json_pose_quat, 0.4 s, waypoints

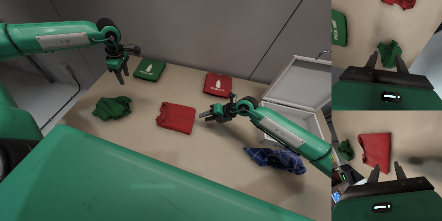R 532 -43 883, 0 64 -77, 23 -75 -62, 44. L 514 383 1041, 1 0 -100, -99 -14 -1, 51. Base. Head 20 55. Camera 123 26 1467, 54 20 -82, 34 -94 0
{"right": {"position": [0.532, -0.043, 0.883], "rotation": [0.337, -0.934, -0.109, -0.039], "gripper": 0.044}, "left": {"position": [0.514, 0.383, 1.041], "rotation": [0.002, -0.757, 0.654, -0.003], "gripper": 0.051}, "base": [0.000, 0.000, 0.000], "head": [0.350, 0.961]}

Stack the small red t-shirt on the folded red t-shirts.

{"right": {"position": [0.533, -0.049, 0.860], "rotation": [0.381, -0.925, -0.004, -0.004]}, "left": {"position": [0.509, 0.386, 1.045], "rotation": [0.003, -0.710, 0.704, 0.001]}}
